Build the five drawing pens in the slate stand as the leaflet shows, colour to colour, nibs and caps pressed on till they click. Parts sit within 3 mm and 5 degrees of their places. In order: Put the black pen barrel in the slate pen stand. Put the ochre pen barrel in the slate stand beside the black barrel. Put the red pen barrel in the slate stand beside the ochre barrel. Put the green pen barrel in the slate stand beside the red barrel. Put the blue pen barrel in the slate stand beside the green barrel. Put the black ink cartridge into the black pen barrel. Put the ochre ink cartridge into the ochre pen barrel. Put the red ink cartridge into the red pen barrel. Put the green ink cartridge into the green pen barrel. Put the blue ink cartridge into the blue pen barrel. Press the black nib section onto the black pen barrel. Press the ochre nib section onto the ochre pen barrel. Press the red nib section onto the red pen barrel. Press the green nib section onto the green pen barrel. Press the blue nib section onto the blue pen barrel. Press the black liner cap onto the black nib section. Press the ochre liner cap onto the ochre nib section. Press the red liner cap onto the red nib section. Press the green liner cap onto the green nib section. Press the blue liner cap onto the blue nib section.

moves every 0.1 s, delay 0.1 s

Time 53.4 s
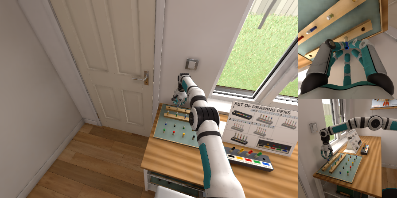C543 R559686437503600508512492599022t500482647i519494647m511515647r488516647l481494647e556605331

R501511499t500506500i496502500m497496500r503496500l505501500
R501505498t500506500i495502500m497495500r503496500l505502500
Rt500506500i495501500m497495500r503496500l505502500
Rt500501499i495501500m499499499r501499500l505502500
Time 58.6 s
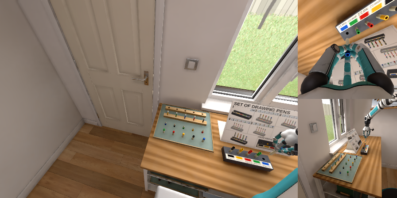C543 R676666332501600504512496599008t500491647i511497647m508510647r492512647l489497647e602555279

R498499501
hold
hold
R499500499
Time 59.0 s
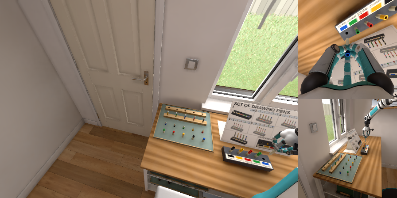C543 R676666333501600504512496599008t500491647i511497647m508510647r492512647l489497647e602555279

R500509499
R501520499
R500526499
R500527499m491491494r507492495l506503497
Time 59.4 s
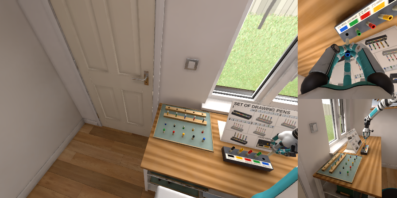C543 R676674333501600504512496599008t500491647i511497647m508510647r492512647l489497647e604558281

R499523499
R499518499
R498515499
R498514499
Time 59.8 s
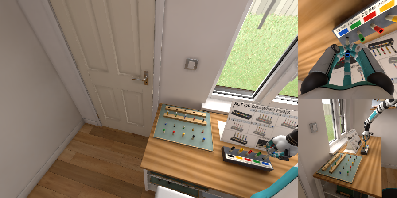C543 R676683333501600504512496599008t500491647i510497647m507511647r492512647l488496647e607562283

R498513498
R498512498
R498510499
R499507499
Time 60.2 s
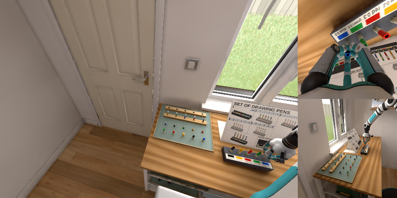C543 R675689332501600504512496599008t500491647i510497647m507511647r492512647l488496647e609564284

R499504499
hold
hold
R499502499t500504497i497501498m496495496r503496497l503502498
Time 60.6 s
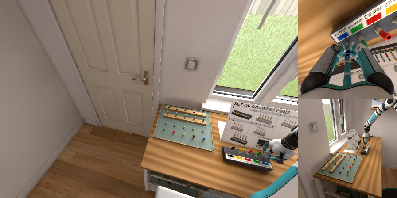C543 R676690333501600504512496599008t500491647i510497647m507511647r492512647l489497647e609564284

R499501499t500499500i499500500m500499500r500499500l501500500
Ri501500500m500501500r500501500l499500500
R499500499i501500500m500501500r500501500l499500500
Rt500499500m500501500r500501500l499500500
R499497499i501499500m501501500r499501500l499500500
R499490499t500495500i505498500m503504500r497504500l496499500
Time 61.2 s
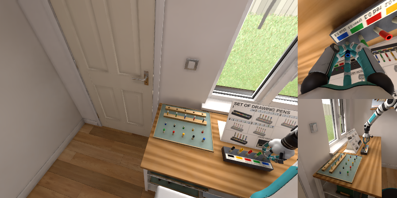C543 R676690333501600504512496599012t500489647i512496647m509512648r491513648l487496648e609564284

R497482499t500491499i507497499m504506499r496506499l493498499
R486477500t500489499i509497499m505507499r495507499l491497499
R472477501i507498500m503504499r497504499l494498499
R459482504499500500500r499501500
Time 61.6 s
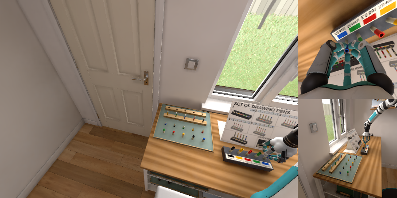C543 R671682333501600504512496599028t500479646i519494646m513518647r487519647l480494646e603558282

R450488507t500499500r500499500l499499500
R447494511
R447497514
R449498520499500501500
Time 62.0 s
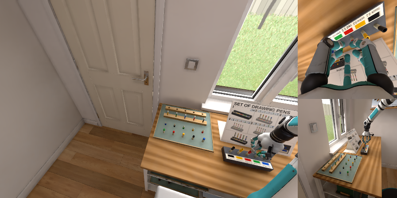C543 R650678336502600503512497599031t500477646i522493646m513519646r486519647l478493646e591549281

R452498524
R454499527
R455499529
R459499534
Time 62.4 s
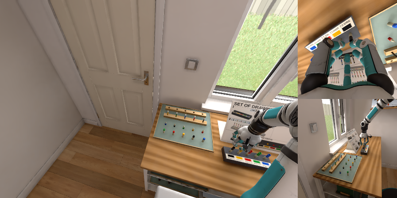C543 R629678347501600502512498599031t500477646i522493646m514519646r486519646l478493646e582548285

R464500539500500501500
R469501543
R474501546500500501500
R478502548
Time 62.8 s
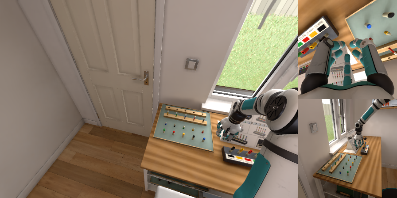C543 R615678363501600501512499599031t500477646i522493646m514519646r486519646l478493646e578550292

R482503550
R487504551
R491505551500500500500
R494507545
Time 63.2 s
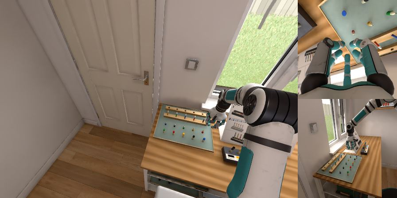C543 R606680388500600500512500599031t500477646i522493646m514519646r486519646l478493646e576564308

R497509538
R499510526
R500510514
R500506505
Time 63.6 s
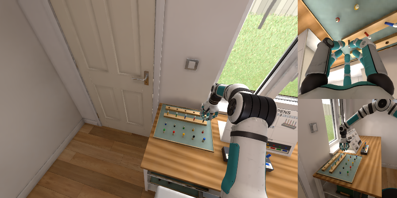C543 R604684402501600500512500599031t500477646i522493646m514519646r486519646l478493646e576573315

R500501501
R500499499500500501500
hold
R501499499500500500500
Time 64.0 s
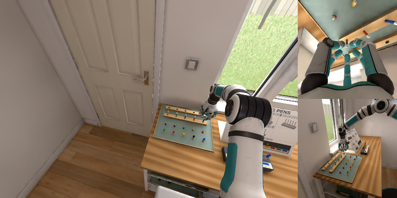C543 R604686404500600500512500599031t500477646i522493646m514519646r486519646l478493646e577576317

R501500499t500501500i499500500m500499500r501499500l501500500
R501507498t500505500i495501500m498496500r503496500l504501500
R502514498
R502515498t500505500i495502500m497497500r503496500l504502500
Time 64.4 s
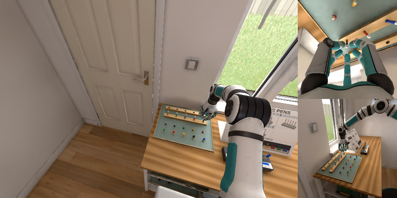C543 R604688403500600500512500599026t500479647i520493647m513517646r488517647l480493646e577577318

R501511499t500505500i495502500m497497500r503496500l504502500
Rt500505500i495502500m497497500r503496500l504502500
Rt500505500i495502500m497496500r503496500l505501500
R501499499t500505500i495502500m497496500r503496500l505501500
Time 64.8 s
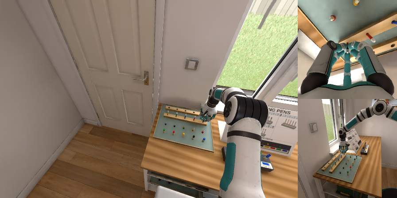C543 R605692403500600500512500599015t500486647i514495647m509513647r491512647l485495647e577579319

Rt500505500i495502500m497496500r503495500l505501500
Rt500505500i494502500m497496500r504495500l505502500
Rt500506499i492502501m497495499r504494500l506502499
Rt500502499m496494499r504495500l507502500
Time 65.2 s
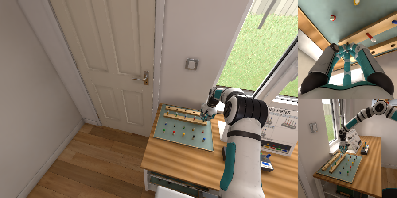C543 R605692403500600500512500599006t500490648i510497649m507510648r493509649l488496648e578579319

Rt500502498i496501497m497496500r503496497l509503500
Rt500506497i490504493m497495496r506492494l507502495
R500500498t500509496i487505491m495493493r508490492l509503492
Rt500506497i489504494m496495495r506493495l506502494
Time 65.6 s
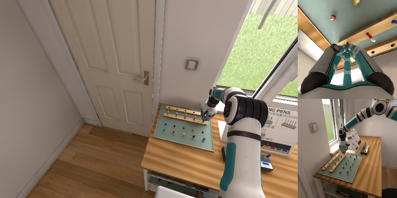C543 R605692403500600500512500599003t500491647i509497649m506508648r494508649l491497649e578579319

Ri490504495
Rl506501496
hold
R501499499
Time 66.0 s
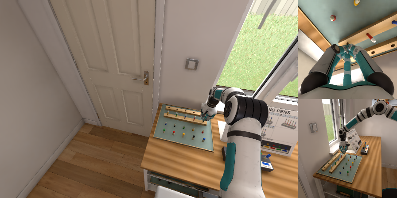C543 R605692403500600500512500599004t500491647i508497649m506509647r494508649l490497648e577579319

hold
hold
R501499499
hold
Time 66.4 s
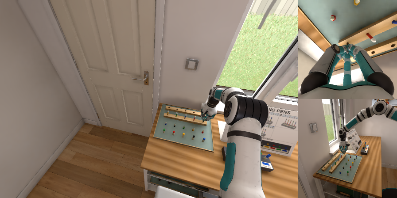C543 R605692403500600500512500599004t500491647i508497649m506509647r494509649l490497647e578579319

hold
R501490498i489504494m497494497l506501497
R501480498
R501469496
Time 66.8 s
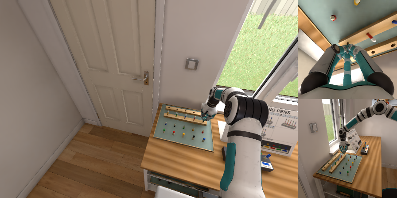C543 R605689403500600500512500599004t500491647i508497649m506509647r494509649l490497647e577577317

R503462491
R508461480
R512464470
R515471461
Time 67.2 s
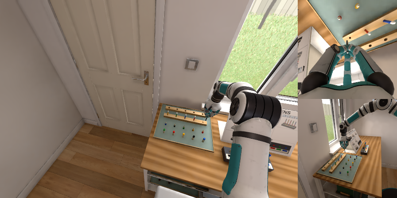C543 R608674397500600500512500599004t500491647i508497649m506509647r494509649l490497647e577565308

R517478457i488505493m496493496l506502497
R518484454t500506497i487505492m496492495r507492494
R519488453m495492495r508491494l507502496
R519491452
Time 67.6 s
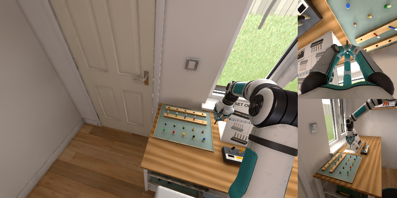C543 R614666381500600501512499599003t500491647i508497649m506508647r494509649l490497647e577555298

R519493452i487505492
R518495452
R518497453
R516498458
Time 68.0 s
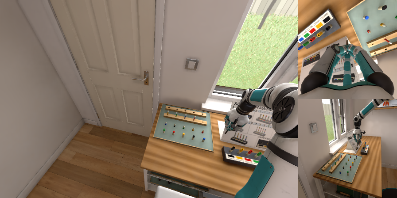C543 R623663358500600501512499599003t500491647i508497649m506508647r494509649l490497647e578545283

R513499465
R510499475
R506499483
R503499491
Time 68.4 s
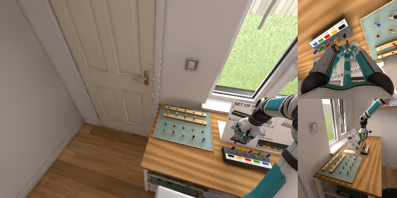C543 R629663345500600500512500599003t500491647i508497649m506508647r494509649l490497647e578542277

hold
hold
hold
R500507499l506502497
